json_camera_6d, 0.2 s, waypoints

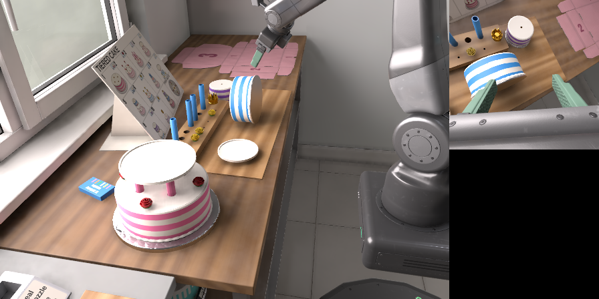R 116 -287 1167, -24 40 88, 57 -68 46, 86. Base. Camera 612, -6 -84 -53
{"arm": {"position": [0.116, -0.287, 1.167], "rotation": [-0.785, -0.616, 0.066, 0.571, -0.679, 0.461], "gripper": 0.086}, "base": [0.000, 0.000, 0.000]}

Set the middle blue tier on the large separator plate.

{"arm": {"position": [0.111, -0.290, 1.170], "rotation": [-0.708, -0.677, 0.200, 0.680, -0.580, 0.448], "gripper": 0.086}, "base": [0.000, 0.000, 0.001]}
